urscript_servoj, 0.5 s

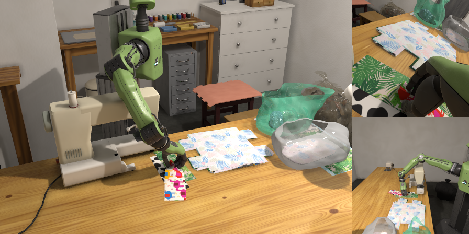R joints -55 115 70 56 77, 420 -483 795, -14 8 -99, 63 78 -3, 19, tips 15 31 124, 20 68 125, 5 63 123, -12 65 120. Torso joints 565. Camera 937 -1597 1649, -36 81 -46, 92 40 -1
servoj([-0.9576, 2.0057, 1.2213, 0.9797, 1.3517])
rq_move(205)
set_thumb([0.015, 0.031, 0.124])
set_index([0.020, 0.068, 0.125])
set_middle([0.005, 0.063, 0.123])
set_ring([-0.012, 0.065, 0.120])
set_torso([0.565])

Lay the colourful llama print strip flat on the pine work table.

servoj([-0.9771, 1.9974, 1.1898, 1.0236, 1.3669])
rq_move(60)
set_thumb([0.015, 0.008, 0.123])
set_index([0.021, 0.084, 0.125])
set_middle([0.005, 0.102, 0.123])
set_ring([-0.011, 0.101, 0.119])
